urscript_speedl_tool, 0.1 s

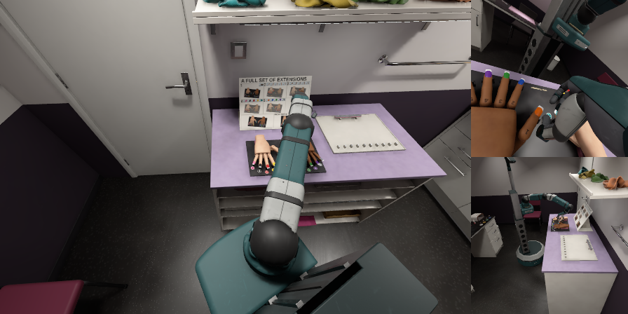R 289 706 624, 10 99 -10, -48 -4 -88, 17, tips 17 25 106, 17 69 107, 6 44 73. Base. Head -29 52. Camera 781, 0 78 62, 100 0 0

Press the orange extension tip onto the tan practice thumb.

speedl(in_tool([-0.004, -0.002, 0.003, 0.00, 0.00, 0.00]), a=5)
rq_move(210)
set_thumb([0.000, 0.000, 0.000])
set_index([0.000, 0.000, 0.000])
set_middle([0.000, 0.000, 0.000])
set_base([0.000, 0.000, 0.00])
set_head([0.00, 0.00])
